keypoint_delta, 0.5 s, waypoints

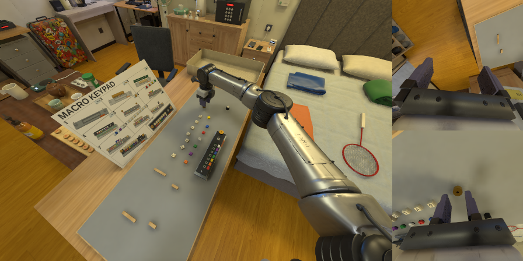R 51 514 572, 0 100 0, 63 0 78, 31. L -449 233 -108, 0 100 0, 87 0 50, 94. Base. Head -30 54. Camera 571, 0 81 58, 100 0 0

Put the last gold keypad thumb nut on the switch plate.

R496519503500499500500499500 L501500500 B500500500 E501500
